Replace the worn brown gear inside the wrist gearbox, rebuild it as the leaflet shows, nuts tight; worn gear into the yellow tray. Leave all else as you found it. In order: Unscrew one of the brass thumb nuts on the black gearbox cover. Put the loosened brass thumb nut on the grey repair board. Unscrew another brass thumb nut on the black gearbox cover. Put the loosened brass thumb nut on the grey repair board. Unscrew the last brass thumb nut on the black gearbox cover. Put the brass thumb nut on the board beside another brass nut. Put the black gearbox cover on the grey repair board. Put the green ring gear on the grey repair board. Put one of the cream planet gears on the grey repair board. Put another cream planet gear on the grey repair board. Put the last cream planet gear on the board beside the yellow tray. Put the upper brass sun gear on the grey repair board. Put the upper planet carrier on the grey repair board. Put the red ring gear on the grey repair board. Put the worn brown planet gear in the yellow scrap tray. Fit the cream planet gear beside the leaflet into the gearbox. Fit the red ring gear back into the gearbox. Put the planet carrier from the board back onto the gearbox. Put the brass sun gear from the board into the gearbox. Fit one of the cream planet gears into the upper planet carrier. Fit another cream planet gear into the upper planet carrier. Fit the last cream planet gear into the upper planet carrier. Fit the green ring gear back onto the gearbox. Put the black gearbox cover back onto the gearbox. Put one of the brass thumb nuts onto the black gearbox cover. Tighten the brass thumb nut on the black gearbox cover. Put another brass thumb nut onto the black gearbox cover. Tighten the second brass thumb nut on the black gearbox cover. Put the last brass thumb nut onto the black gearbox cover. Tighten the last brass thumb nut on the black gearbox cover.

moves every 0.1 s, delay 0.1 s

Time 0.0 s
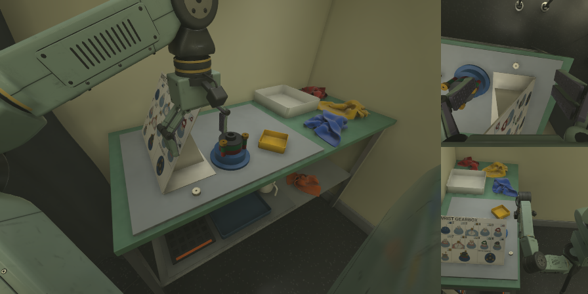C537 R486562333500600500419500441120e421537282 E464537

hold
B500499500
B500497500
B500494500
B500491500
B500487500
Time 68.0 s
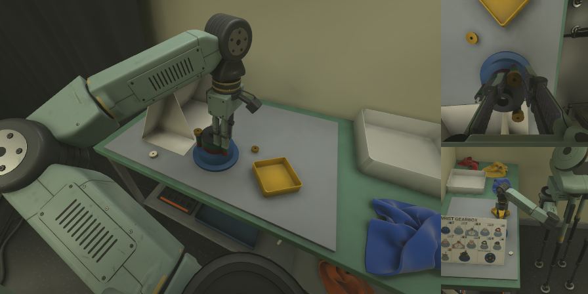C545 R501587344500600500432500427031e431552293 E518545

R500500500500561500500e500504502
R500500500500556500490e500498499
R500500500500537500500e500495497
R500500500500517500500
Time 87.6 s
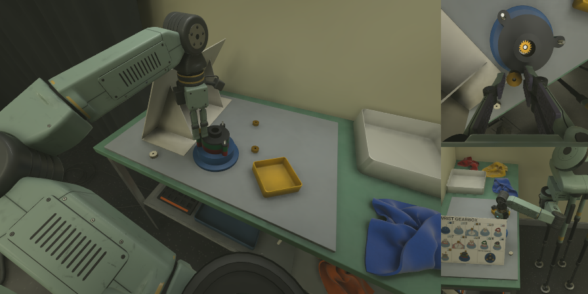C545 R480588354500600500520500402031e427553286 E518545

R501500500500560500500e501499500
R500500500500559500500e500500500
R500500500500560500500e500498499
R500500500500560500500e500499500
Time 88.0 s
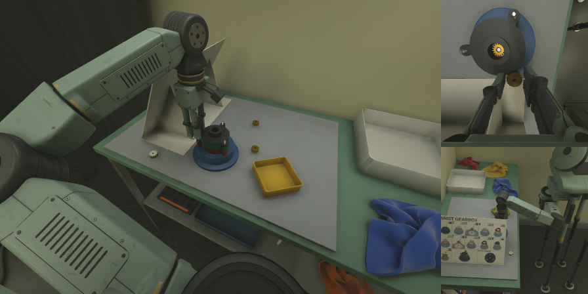C545 R480588354500600500437500422031e427553286 E518545

R500500500500561500500e500499499
R500500500500559500500e500503502
R500500500500560500500e500502501
R500500500500557500490
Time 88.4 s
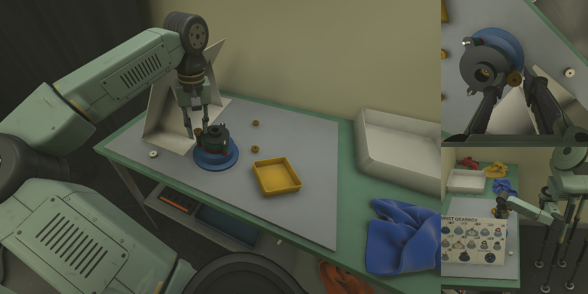C545 R480588354500600500400500501031e427553287 E518545

R500500500500537500500e499508504
R500500500500514500500
R499500500500481500500
R499500500500454500500
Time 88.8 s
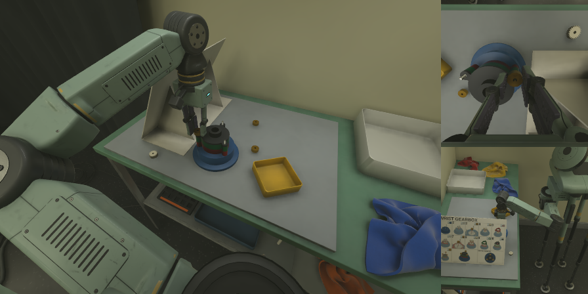C545 R480588354500600500410500544025e427555288 E518545

R499500500500442500496e504476488
R499500500500440500500e503483491
R499500500500440501500e502491496
R499500500499440501500e501499501
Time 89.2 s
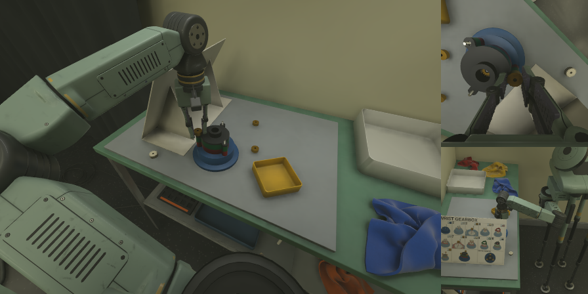C545 R480588354501600500405501469025e428548284 E518545

R499500500500439500500e501498499
R499500500500439500500e500500500
R499500499500439500500e500500500
R500500499500440500500e500500500
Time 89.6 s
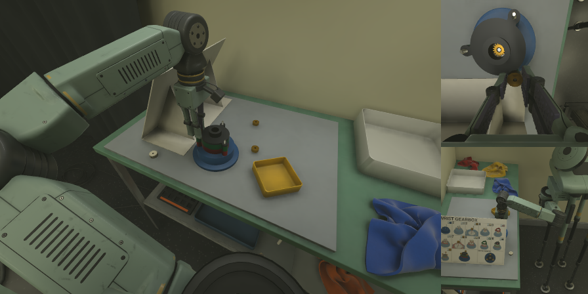C545 R480588355500600500476500403025e428548284 E518545

R500500499499441500500e500502501
R500500499499444500510e501498500
R500500499500461500506
R500500499500481500500
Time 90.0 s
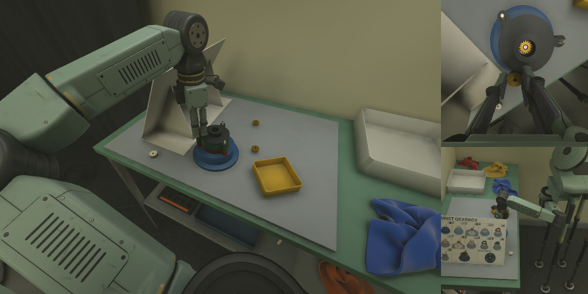C545 R480588354500600500555500417025e428547283 E518545

hold
R500500499500499500500
R500500500500500500500
hold
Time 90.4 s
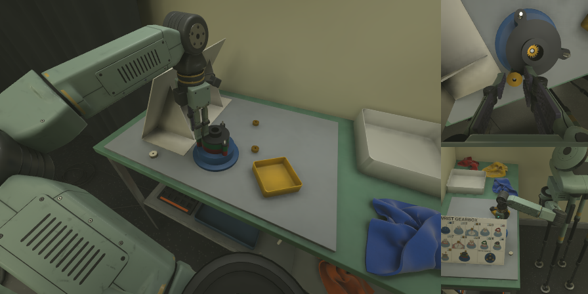C545 R480588354500600500563500422031e428546283 E518545

hold
hold
R500499500500525500500
R500499500500550500500
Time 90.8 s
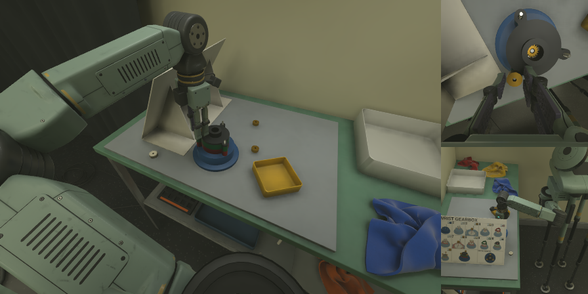C545 R480588354500600500563500422031e428546283 E518545

R500500500500559500500e496521511
R500501500500559500500e499508505
R501501500500560500500e501499501
R500500500500560500500e501499501
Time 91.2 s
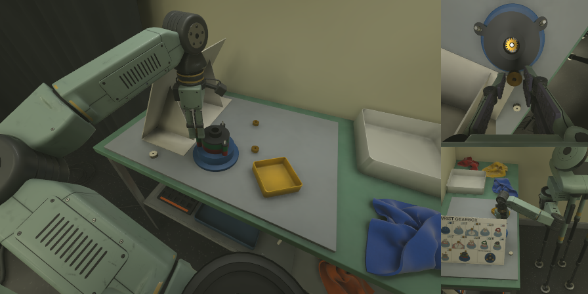C545 R480588354500600500488500401031e427553286 E518545

R500500500500559500500e500501501
R500500500500560500500e500502501
R500500500500560500500e500498499
R500500500500559500500e500501501
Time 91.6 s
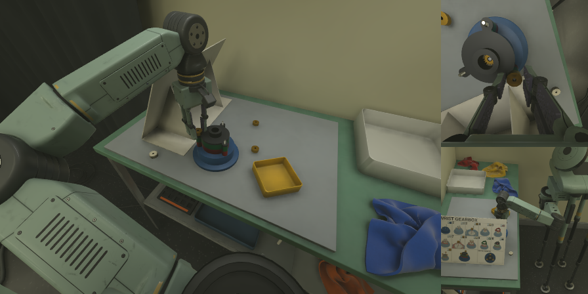C545 R480588354500600500409500458031e427553286 E518545

R500500500500560500500e499509505
R500500500500557500490e500505503
R500500500500537500500
R500500500500513500500e500497498
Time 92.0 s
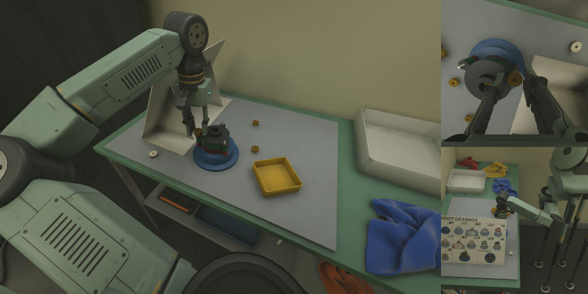C545 R480588354500600500405500533030e427554287 E518545

R500500500500481500500
R500500500500454500500
R500500500500443500500
R500500500500440500500e503489495
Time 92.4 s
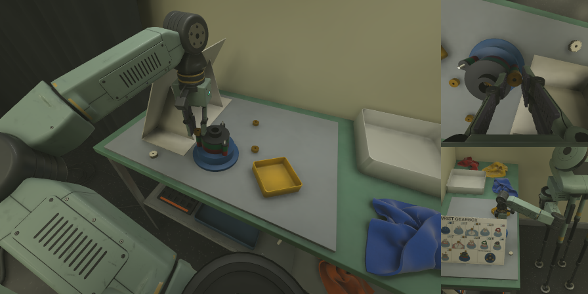C545 R480588354500600500400500502025e428549284 E518545

R500500500500441500500e501497499
R500500500500441500500e501498500
R500500500500439500500e500501502
R500500500500439500500e501498500
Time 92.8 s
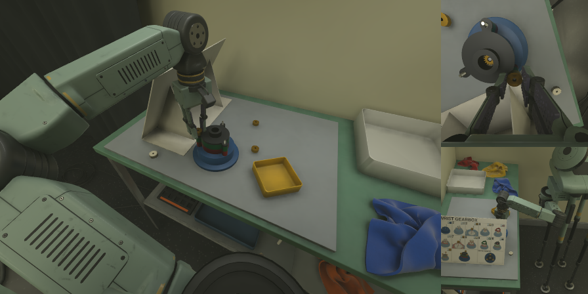C545 R480588354500600500435500424025e428548284 E518545

R500500500500439500500e500500500
R500500500500439500500e501499500
R500500500500440500500e500500500
R500500500500443500510e500500501
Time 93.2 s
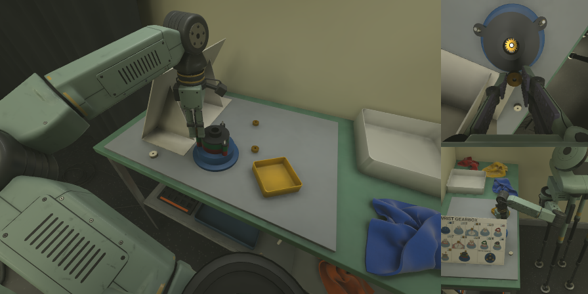C545 R480588354500600500508500400025e428547284 E518545

R500500500500461500506
R500500500500486500500
R500500500500519500500
R500500500500546500500
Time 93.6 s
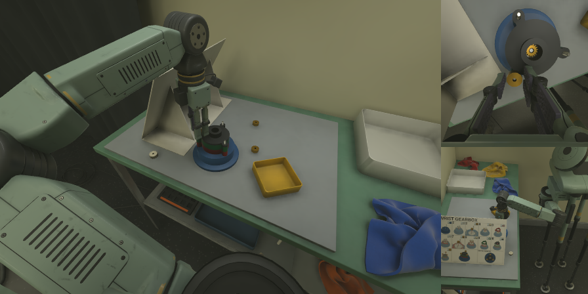C545 R480588354500600500560500420031e428547283 E518545

R500500500500558500500e497517508
R500500500500560500500e499508504
R500500500499559500500e501499501
R500500500500560500500e500501501
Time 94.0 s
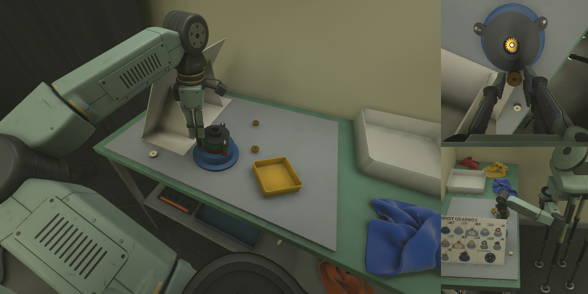C545 R480588354500600500476500403031e427552286 E518545

R500500500500560500500e500498499
R500500500500560500500e500502502
R500500500500559500500e500500500
R500500500500559500500e500504502
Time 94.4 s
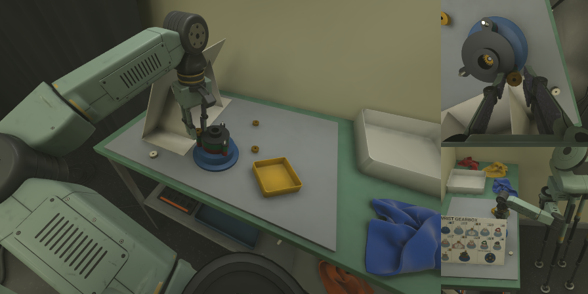C545 R480588354500600500409500458031e427553286 E518545

R500499500500560500500e500500500
R500500500500556500490e500504503
R500500500500537500500
R500501500500518500500
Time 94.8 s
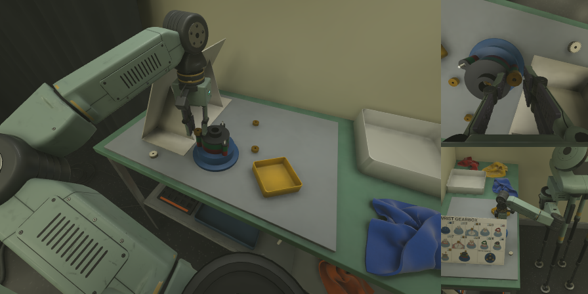C545 R480587354500600500408500539031e427555288 E518545

R500500500500506500500
R500500500
hold
hold
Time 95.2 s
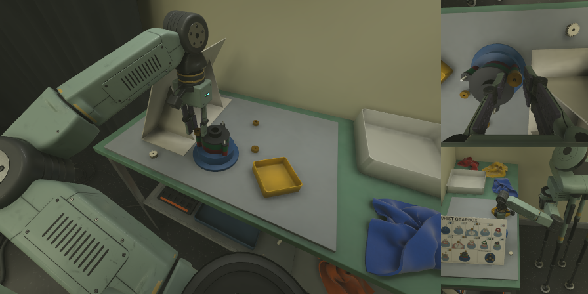C545 R480587354500600500412500547030e427556288 E518545

hold
hold
R500500500500475500500
R500500500500450501500e503479490
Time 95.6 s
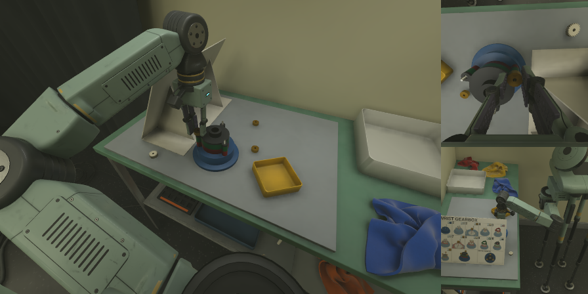C545 R480588354500600500412500547025e426556288 E518545

R500500500500441501500
R499500500500441500500e503486493
R499500500500440500500e501494496
R499500500500440500500e500499499
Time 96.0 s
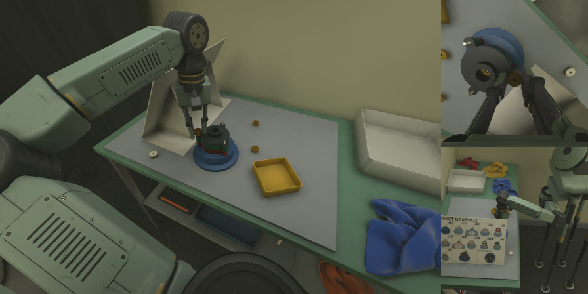C545 R480588354500600500405500469025e428548284 E518545

R500500500500439500500e500501501
R500500500500439500500e500500500
R500500499500439500500e500502501
R500500499500441500500e500498498
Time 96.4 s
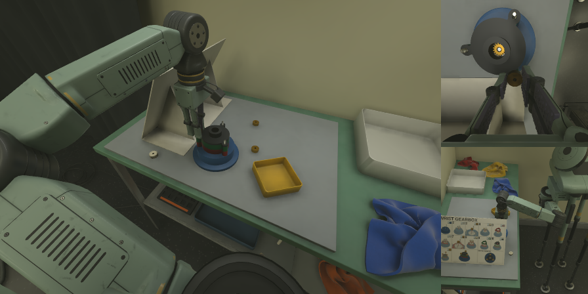C545 R480588354500600500475500403025e428548284 E518545

R500500499500440500500e500501501
R500500499500443500510
R500500500500462500506e501497499
R500500500500486500500e499505503
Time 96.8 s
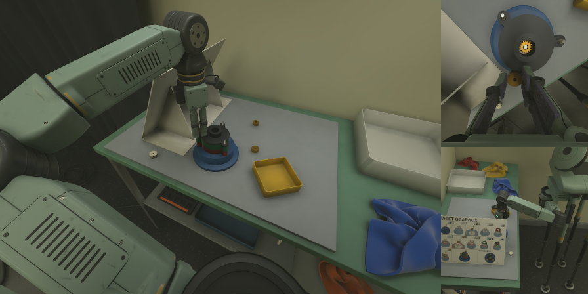C545 R480588354500600500556500417028e428547283 E518545

R500500500500519500500
R500500500500546500500
R500500500500557500500e498516509
R500500500499560500500e500502502
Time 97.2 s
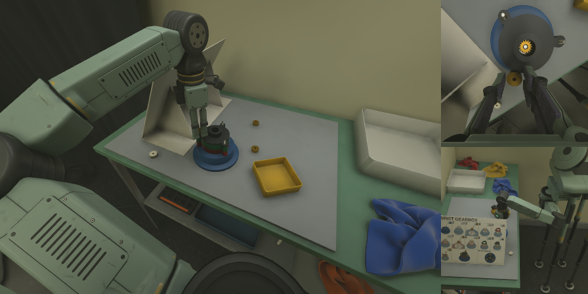C545 R480587354500600500521500402031e427553286 E518545

R500500500500561500500e501499501
R500500500500561500500e501497499
R501501500500560500500e501498500
R500500500500559500500e500499500
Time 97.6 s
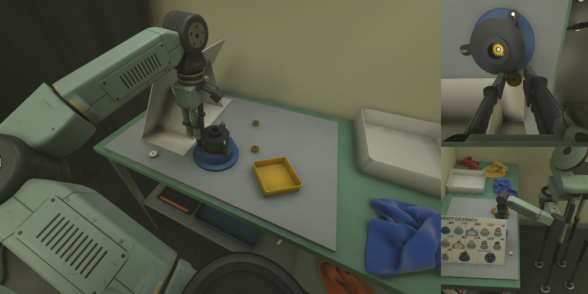C545 R480587354500600500437500422031e427552286 E518545

R500500500500561500500e500498499
R500500500500560500500e500502501
R500500500500560500500
R500500500500557500490e499505502
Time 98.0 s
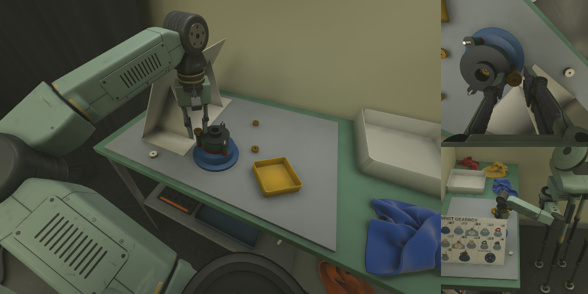C545 R480588354500600500401500490031e427553286 E518545

R500500500500538500500
R500499500500513500500e501495498
R500500500500481500500
R500500500500454500500
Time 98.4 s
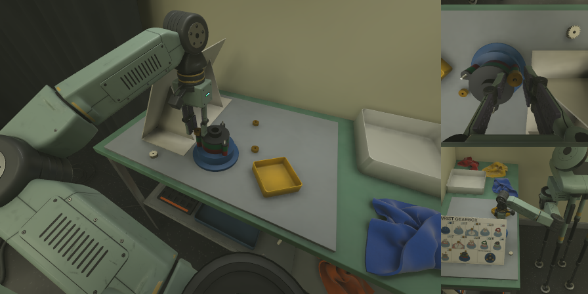C545 R480587354500600500409500541031e427552286 E518545

R500499500500442500500
R500500500500440500500e502489495
R500500500500441500500e500499499
R500500500500440500500e500500500
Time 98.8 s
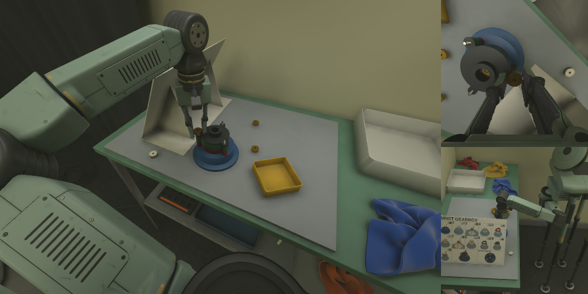C545 R480588354500600500405500469025e428548284 E518545

R500500500500441500500e499503501
R500500500500440500500e500501501
R500500500500441500500e500500500
R500500500500439500500e500500500
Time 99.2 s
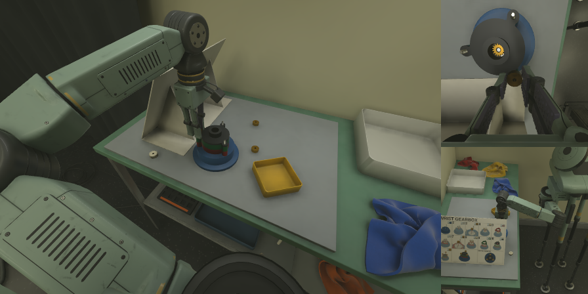C545 R480587354500600500475500403025e428548284 E518545

R500500500500439500500e500498499
R500500500500444500510e501497498
R500500500500462500506
R500500500500482500500
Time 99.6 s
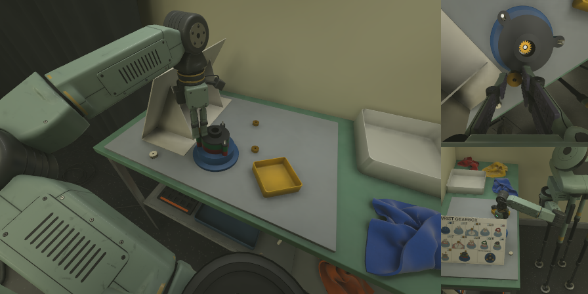C545 R480587354500600500556500417027e428547283 E518545

hold
R500499500500499500500
R500500500
hold
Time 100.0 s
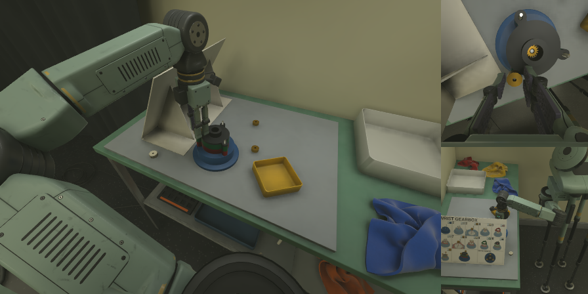C545 R480587354500600500563500422031e429546283 E518545

hold
hold
R500500500500525500500
R500500500500550500500
R500500500500560500500
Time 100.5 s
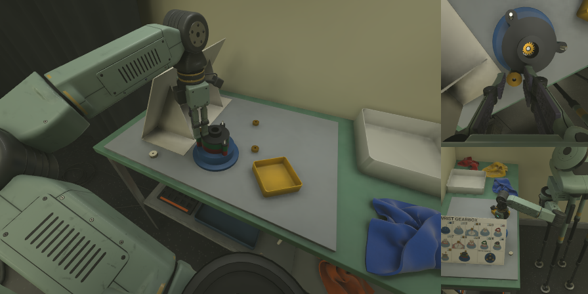C545 R480587354500600500530500405031e427550285 E518545

R500500500500559500500e498508504
R500500500500559500500e500498499
R500500500500559500500e500499499
R500500500500559500500e500498499
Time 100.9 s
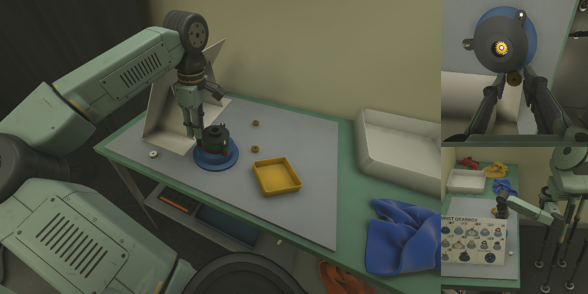C545 R480587354500600500445500416031e427553286 E518545

R500500500500559500500e500500501
R500500500500560500500e500498499
R500501500500560500500e500504502
R500500500500560500500e500503501
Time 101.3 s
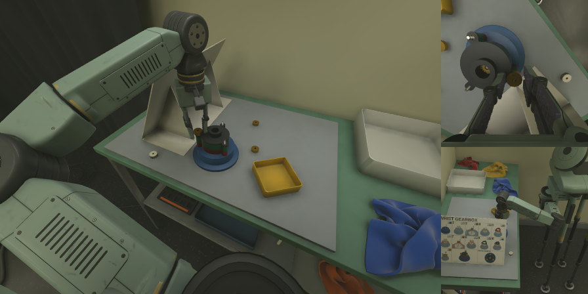C545 R480587354500600500401500490031e427553286 E518545

R500500500500557500490e500503502
R500499500500537500500
R500500500500514500500
R500500500500481500500
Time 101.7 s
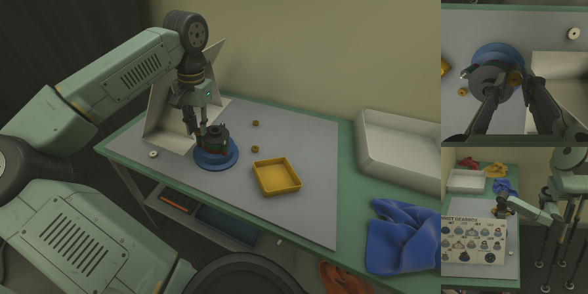C545 R480587354500600500410500544025e427555287 E518545

R500500500500454500500
R500500500500442500500e505476488
R500500500500439500500e503486493
R500500499500441500500e502494498
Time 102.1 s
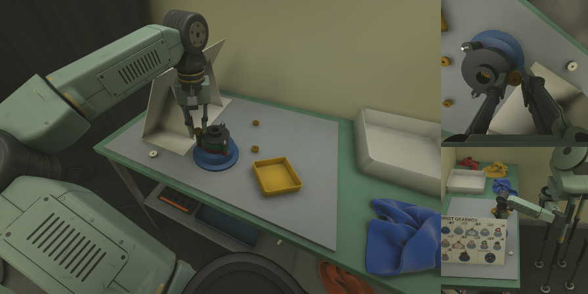C545 R480587355500600500405500468025e428548284 E518545

R500500499499441500500e500499500
R500500499499441500500e500502502
R500500499500440500500e500501501
R500500499500440500500e500501501
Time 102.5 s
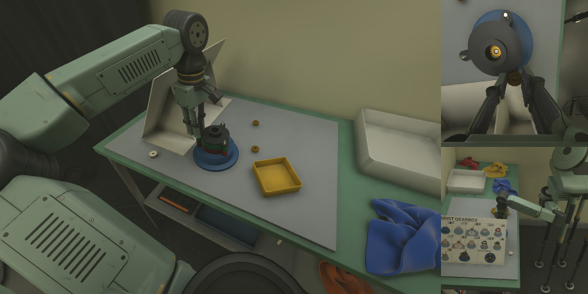C545 R480587354500600500464500407025e428548284 E518545

R500500500500439500500e500499500
R500500500500440500500e500500500
R500500500500444500510e500500500
R501500500500461500506
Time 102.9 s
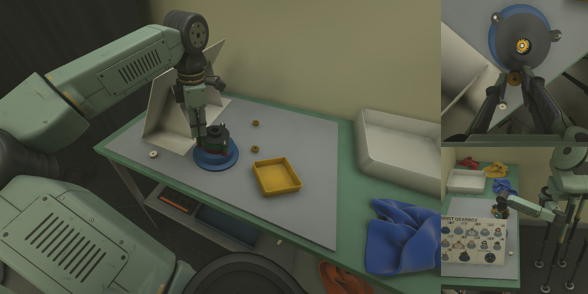C545 R480587354500600500550500413027e428548284 E518545

R501500500500486500500
R500500500500519500500
R499500500500546500500
R500501500500558500500e497515507
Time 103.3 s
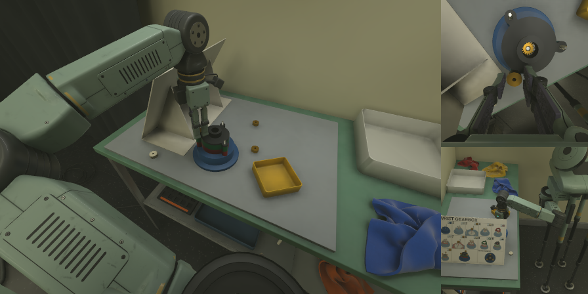C545 R480587354500600500532500405031e427551285 E518545

R500500500500560500500e499509505
R500499500500561500500e500500500
R500500500500561500500e500503502
R500500500500559500500e500500500
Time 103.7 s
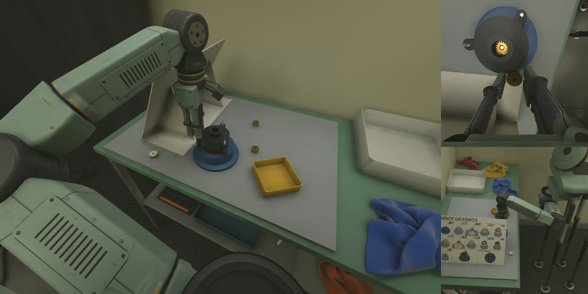C545 R480587354500600500445500416031e427553286 E518545

R501500500500560500500e500500500
R500500500500560500500e500499500
R500501500500560500500e501498500
R500500500500559500500e500501501
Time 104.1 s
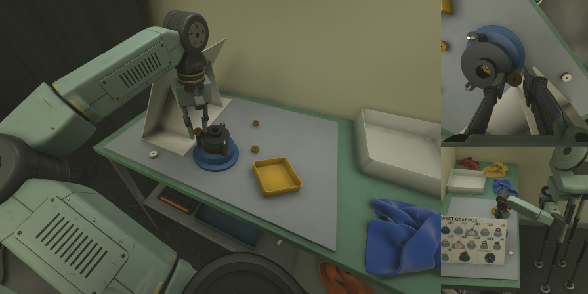C545 R480587354500600500400500490031e427552286 E518545

R500500500500556500490
R500500500500538500500
R500501500500519500500
hold
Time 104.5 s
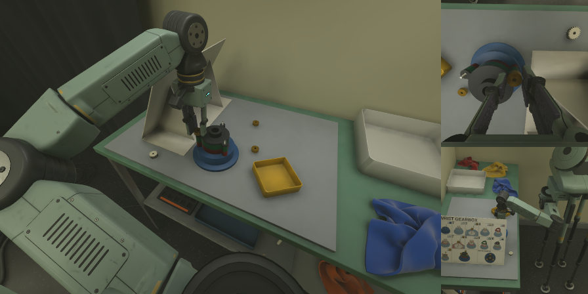C545 R480588354500600500411500545025e426556288 E518545

hold
hold
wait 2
R499499500500475501500e502487494
R499499500499450501500
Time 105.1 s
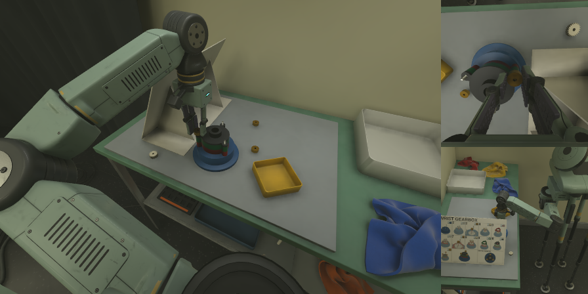C545 R480587354500600500410500544025e427555287 E518545

R499499500500440500500
R499499500500439500500e503484492
R500499500500440500500e503489495
R500499499500440500500e501498499
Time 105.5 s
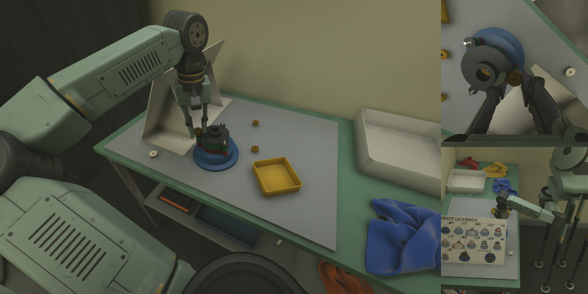C545 R480587355500600500409500458025e428548284 E518545

R500499499500441500500e500498499
R500499499499439500500e500499501
R500499499500440500500e500500501
R500499499500441500500e501498499
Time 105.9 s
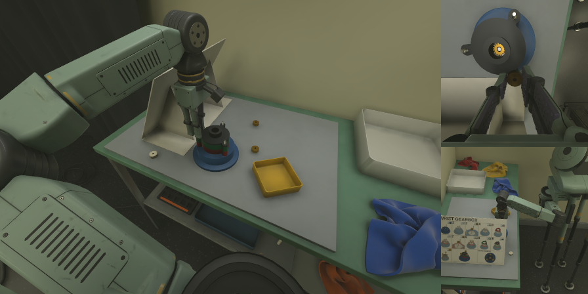C545 R480588354500600500476500403025e428548284 E518545

R500499499500441500500e500501500
R500499499500445500510e501499500
R500499500500463500506
R501499500500486500500
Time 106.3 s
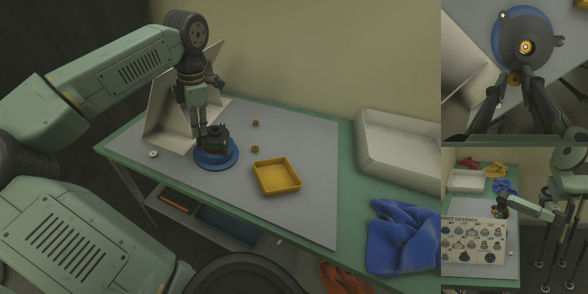C545 R480587354500600500555500417026e428546283 E518545

R500500500500519500500
R500501500500546500500
R500501500500558500500e496521511
R500500500500559500500e499508505
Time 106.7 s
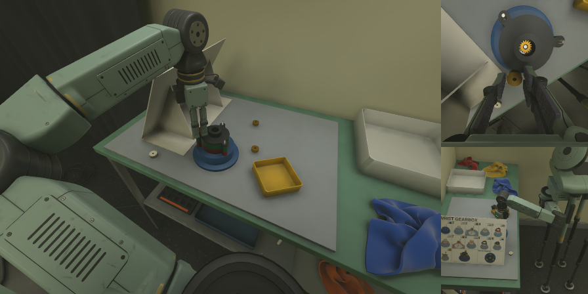C545 R480587354500600500520500402031e427552286 E518545

R501500500499559500500e501499501
R500500500500561500500e501499501
R500500500500561500500e500498499
R500500500500560500500e500501501
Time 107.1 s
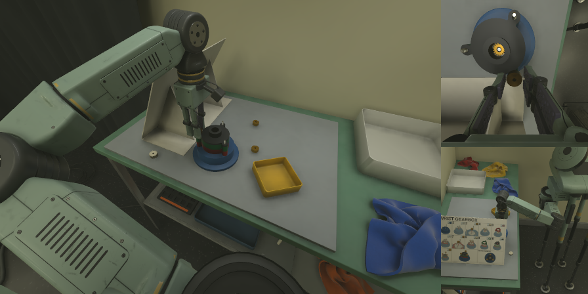C545 R480587354500600500436500423031e427552286 E518545

R500500500500559500500e501498500
R500500500500560500500e500504502
R500500500500561500500e500502501
R500500500500557500490e500503502
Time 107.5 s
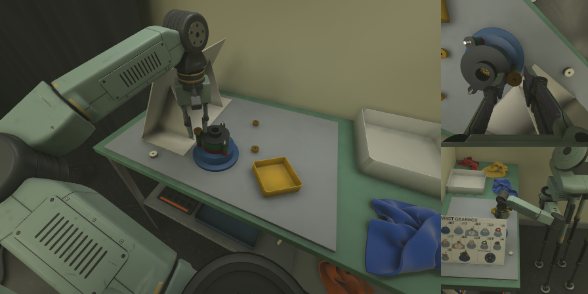C545 R480587354500600500401500490031e427553286 E518545

R500500500500538500500
R500500500500513500500
R499500500500481500500
R499500500500454500500
